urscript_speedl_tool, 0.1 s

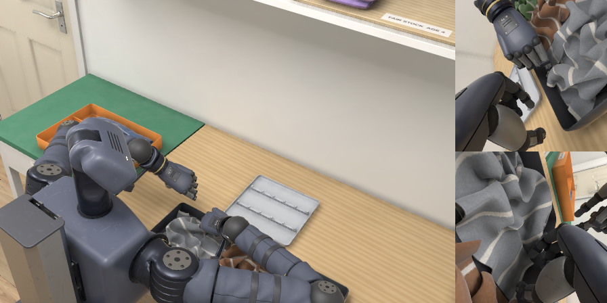R 25 1154 1043, 26 84 48, -85 -4 52, 25, tips 15 19 124, 15 74 125, 6 44 74, -10 41 66, -22 39 59. L -76 1082 1133, 27 87 42, -83 0 55, 19, tips 15 -23 125, 15 -71 125, 6 -43 74, -10 -40 66, -22 -39 59. Camera 1183, 3 62 78, 100 -5 0

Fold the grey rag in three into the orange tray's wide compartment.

speedl(in_tool([0.005, -0.002, 0.017, 0.00, 0.00, 0.00]), a=5) # right
rq_move(191) # right
set_thumb([0.000, 0.000, 0.000]) # right
set_index([0.000, 0.000, 0.000]) # right
set_middle([0.000, 0.000, 0.000]) # right
set_ring([0.000, 0.000, 0.000]) # right
set_little([0.000, 0.000, 0.000]) # right
speedl(in_tool([0.000, 0.000, 0.000, 0.00, 0.00, 0.00]), a=5) # left
rq_move(203) # left
set_thumb([0.000, 0.000, 0.000]) # left
set_index([0.000, 0.000, 0.000]) # left
set_middle([0.000, 0.000, 0.000]) # left
set_ring([0.000, 0.000, 0.000]) # left
set_little([0.000, 0.000, 0.000]) # left
